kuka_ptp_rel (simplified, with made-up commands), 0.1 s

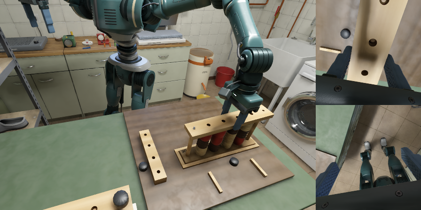R joints 115 10 -89 85 -66 97 -103, 416 20 383, 0 0 -100, 0 -100 0, 110. L joints 19 112 -59 74 -56 62 -76, 223 709 175, -1 0 -100, -60 -80 0, 55. Torso joints 492. Base. Camera 706 734 544, -66 -44 -61, -58 81 4

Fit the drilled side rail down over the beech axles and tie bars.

R: PTP_REL {A1 0.02, A2 0.06, A3 0.02, A4 0.09, A5 0.01, A6 -0.01, A7 0.04}
L: PTP_REL {A1 0.09, A2 0.40, A3 -0.29, A4 0.73, A5 0.10, A6 -0.35, A7 0.25}
L: GRIP(45.7)
